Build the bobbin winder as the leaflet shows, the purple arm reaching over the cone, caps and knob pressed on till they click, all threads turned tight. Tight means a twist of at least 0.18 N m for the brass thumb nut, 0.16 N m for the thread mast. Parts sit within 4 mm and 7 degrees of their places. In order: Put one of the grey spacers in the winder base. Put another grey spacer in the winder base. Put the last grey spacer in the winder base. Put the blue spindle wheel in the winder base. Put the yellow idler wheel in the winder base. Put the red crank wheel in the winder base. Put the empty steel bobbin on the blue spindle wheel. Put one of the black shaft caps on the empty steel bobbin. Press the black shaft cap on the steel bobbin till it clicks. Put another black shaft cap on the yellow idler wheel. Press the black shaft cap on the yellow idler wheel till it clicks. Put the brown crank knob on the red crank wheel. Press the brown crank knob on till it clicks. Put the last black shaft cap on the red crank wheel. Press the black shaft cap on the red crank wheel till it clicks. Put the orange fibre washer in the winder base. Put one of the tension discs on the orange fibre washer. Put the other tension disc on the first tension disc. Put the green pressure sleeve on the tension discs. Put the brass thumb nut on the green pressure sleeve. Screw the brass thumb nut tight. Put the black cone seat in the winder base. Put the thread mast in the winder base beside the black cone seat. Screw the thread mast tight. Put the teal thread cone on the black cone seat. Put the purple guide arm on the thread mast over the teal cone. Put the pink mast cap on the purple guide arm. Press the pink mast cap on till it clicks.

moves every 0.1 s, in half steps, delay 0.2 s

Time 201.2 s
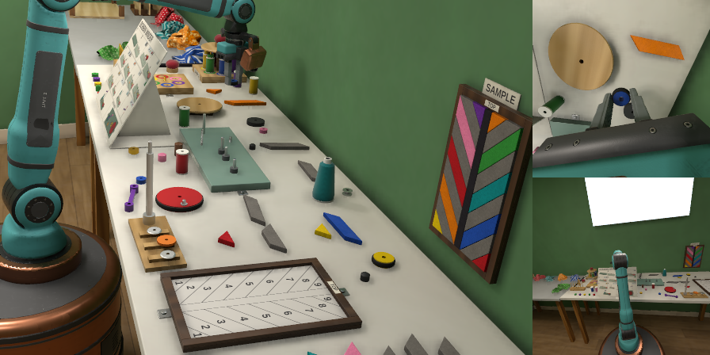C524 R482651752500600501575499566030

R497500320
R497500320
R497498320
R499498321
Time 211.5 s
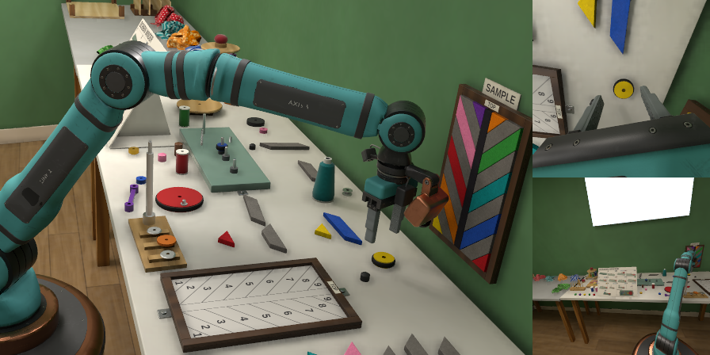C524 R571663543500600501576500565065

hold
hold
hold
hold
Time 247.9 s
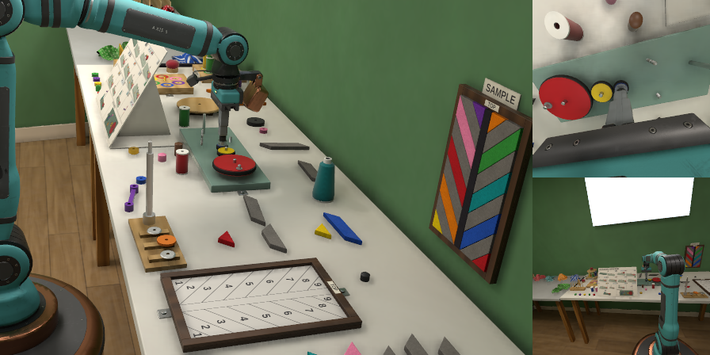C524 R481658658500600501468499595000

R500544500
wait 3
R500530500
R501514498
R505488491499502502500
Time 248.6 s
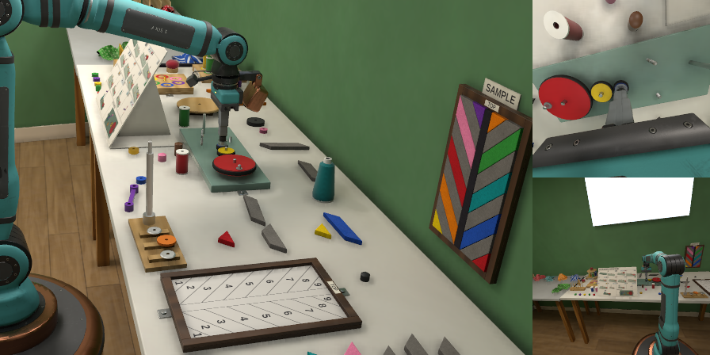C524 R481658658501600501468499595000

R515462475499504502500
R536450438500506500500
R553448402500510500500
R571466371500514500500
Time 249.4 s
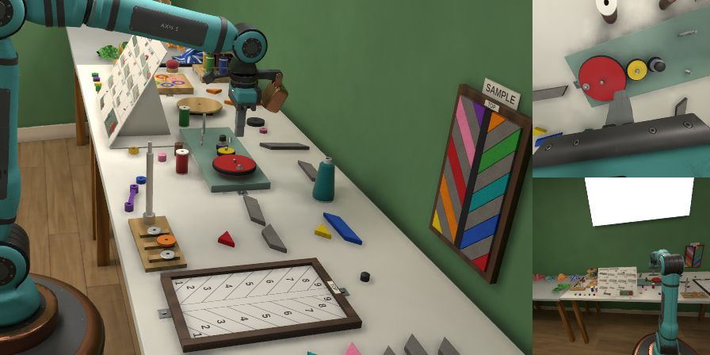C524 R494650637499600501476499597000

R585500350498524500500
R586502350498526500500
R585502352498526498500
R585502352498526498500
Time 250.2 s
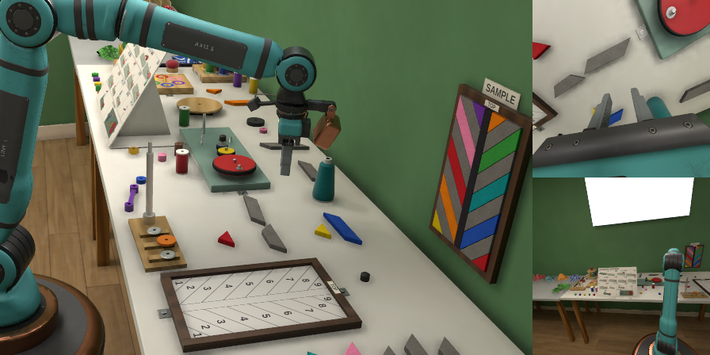C524 R522651589500600501503499600035

R584502352498524500500
R586502353498524500500
R587504351498522498500
R586508352498520498500
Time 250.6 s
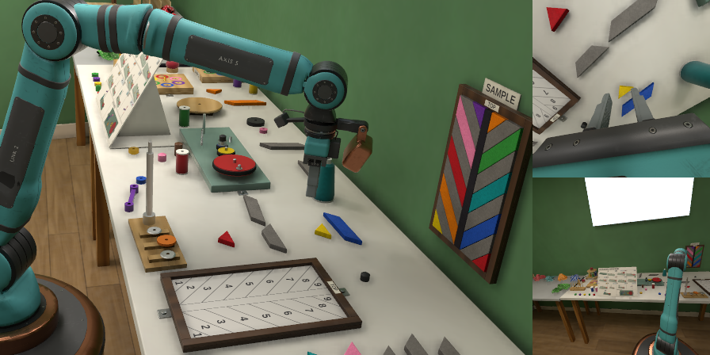C524 R536652565499600501517499599035

R585516354500518498500
R579530363500516500500
R572542376500514500500
R553554405
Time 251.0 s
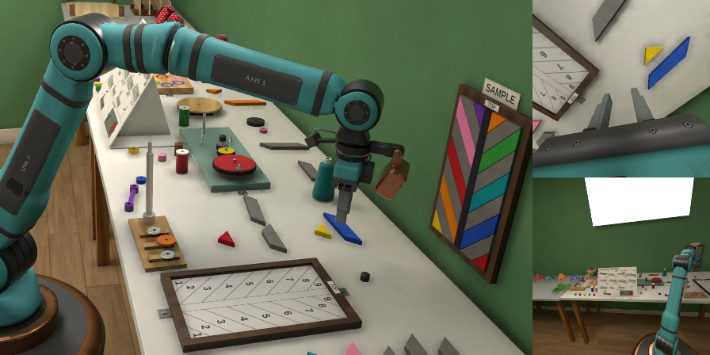C524 R551654541500600501528499596035

R537560433
R519552462497502499500
R509540482
R502522493
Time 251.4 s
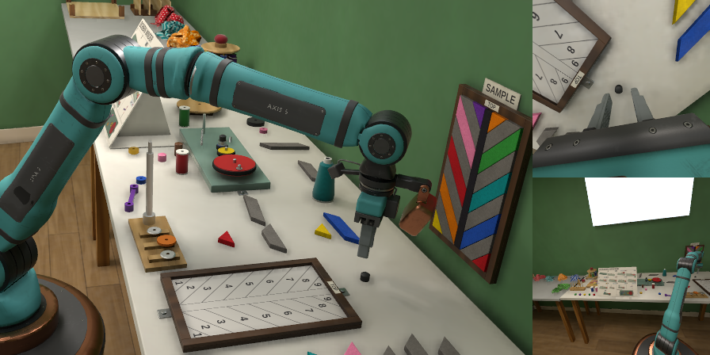C524 R560663526499600501533499595035

hold
hold
hold
hold
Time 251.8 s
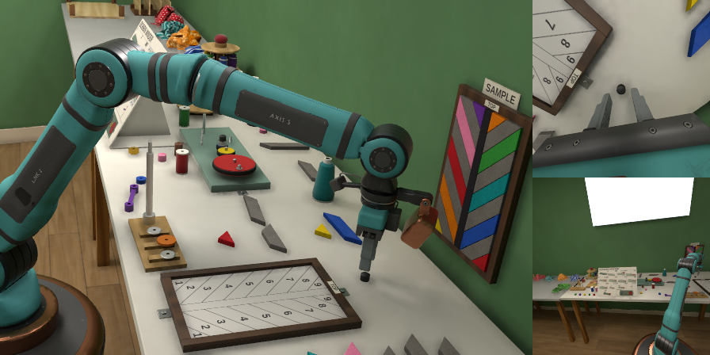C524 R560667524499600500533500594035

hold
hold
R496494501
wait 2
R498502501
R498510501
R498518501
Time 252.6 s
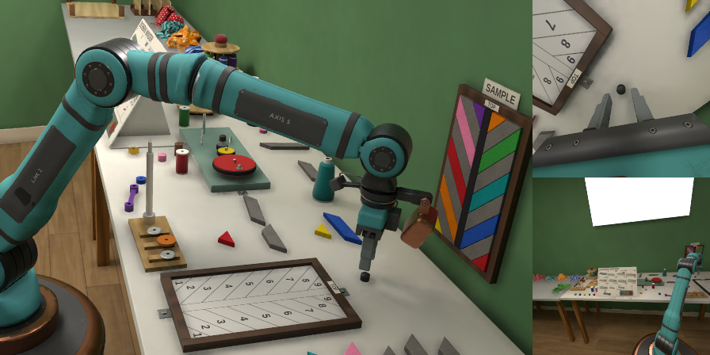C524 R560667525500600500533500594035

R497524499
R497526499
R497526499
R498520501499498498500
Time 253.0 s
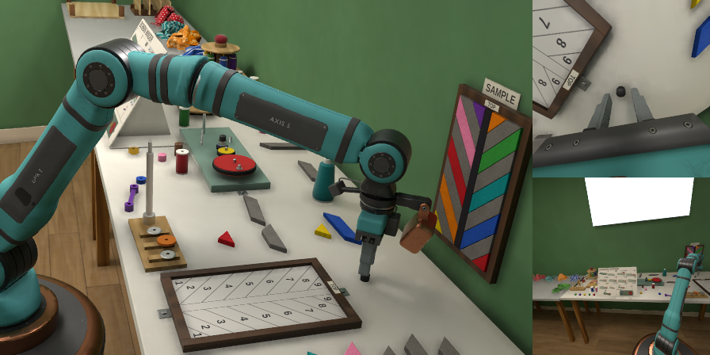C524 R560670525500600500533500594035

R498514501
R498506501
R498500501500500500500
hold
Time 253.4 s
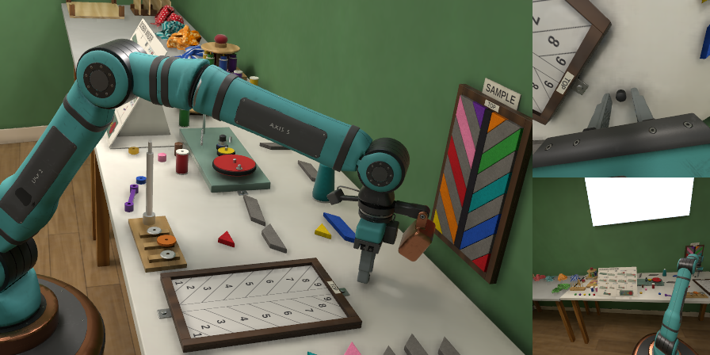C524 R560674524500600500532500595035

R498496501500500500465
hold
hold
hold
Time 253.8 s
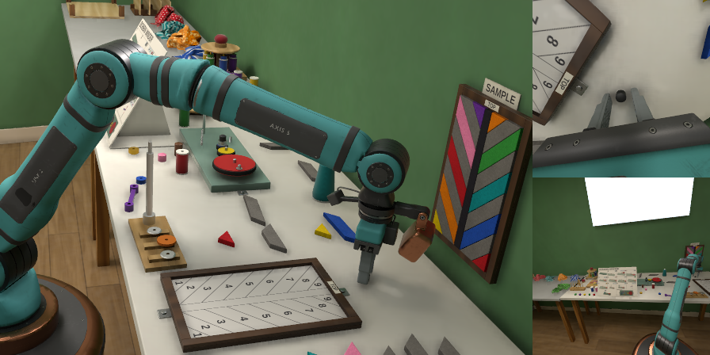C524 R561675524500600500532500595025

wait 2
R498484501
R496466501
R492434507500502500500
R484408520500506500500
R465396552500510500500
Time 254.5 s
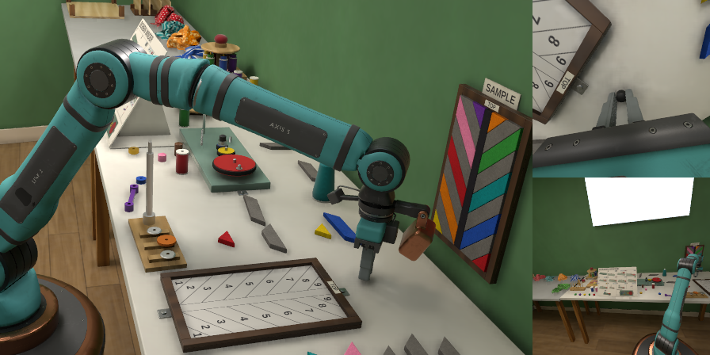C524 R561673525500600500532500595017

R444400588500514500500
R425422619500516500500
R415444634500520500500
R410466642502522499500
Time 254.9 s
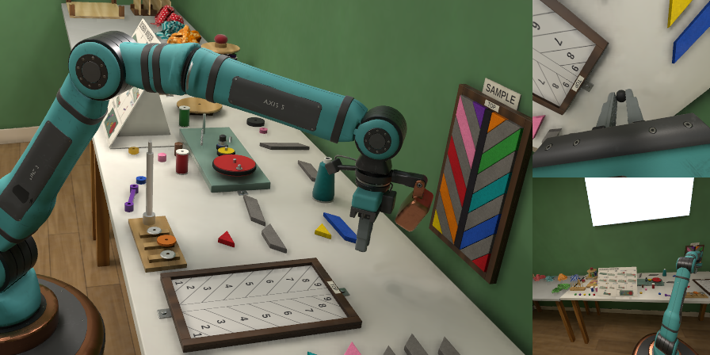C524 R557659531500600500536500593017

R409478644502524499500
R408488645502524499500
R408494646501526502500
R408498645501526502500
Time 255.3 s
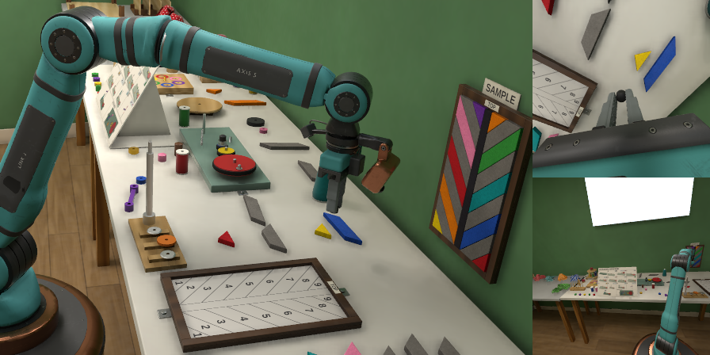C524 R543652553500600500547500588017

R407498646501526502500
R408498645502526499500
R406498646502526499500
R408500645502526499500
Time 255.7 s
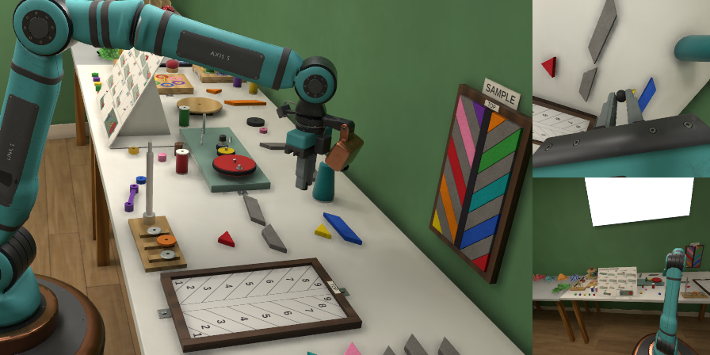C524 R529651577500600500559500580017

R407500646501526502500
R408500648501526501500
R408500648501524501500
R407500646501522501500
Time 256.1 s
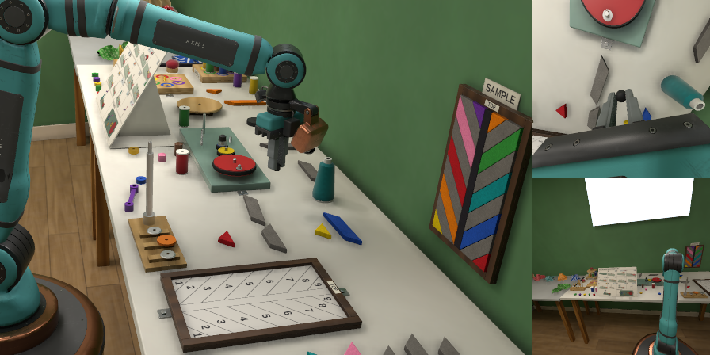C524 R514652600501600500571500571017

R408500645502520501500
R410504641502518501500
R417508633502514501500
R429514614501510498500
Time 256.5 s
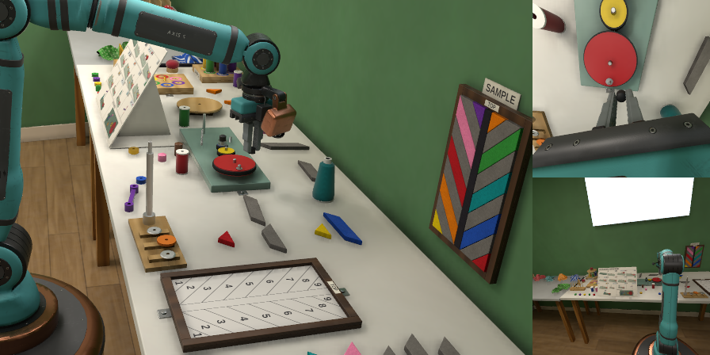C524 R499652624500600500579500561017

R443518592
R460520562
R476520537502500501500
R489514517
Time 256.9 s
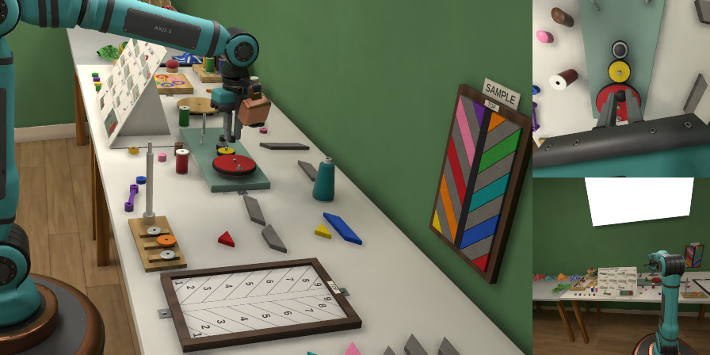C524 R487654643501600500583500555017

hold
hold
hold
hold
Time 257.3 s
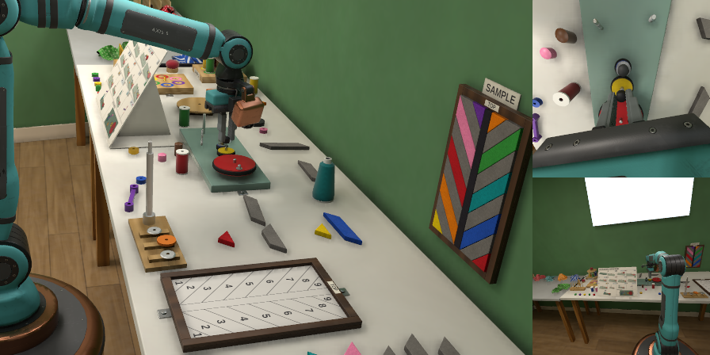C524 R484657648500600500583500555017

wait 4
R500506500
R502514501
R502520501
R500520500
R498518499
R498514499
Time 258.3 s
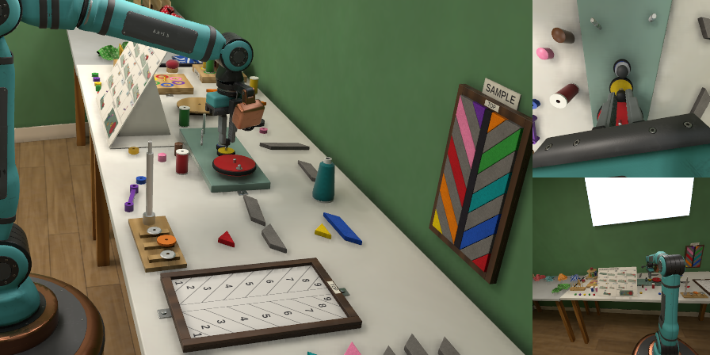C524 R485659648500600500583500555017

R497512501
R497508501
hold
hold
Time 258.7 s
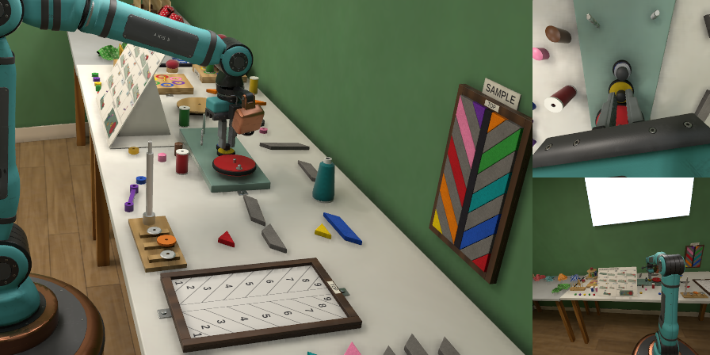C524 R485662648500600500583500555017

R498502499500500500510
R498502499500500500509
hold
hold
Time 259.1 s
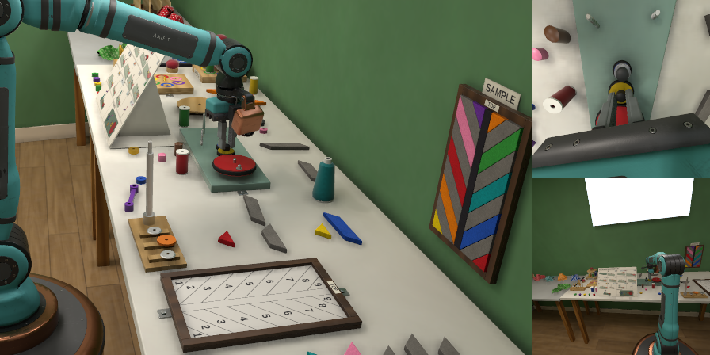C524 R485663648500600500583500555017

R498494499
R498482499
R498468499
R498468499
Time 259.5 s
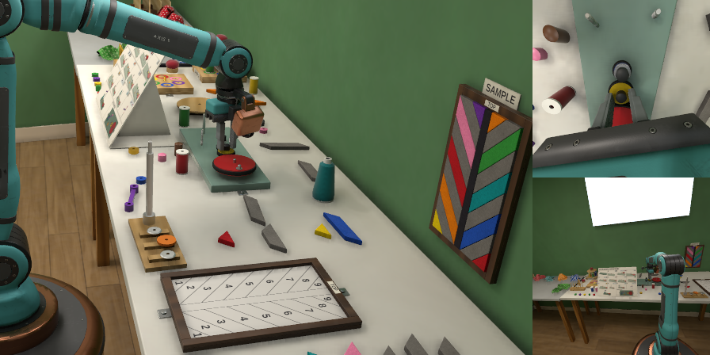C524 R485663648500600500583500555026

hold
hold
hold
R498498499500500500474
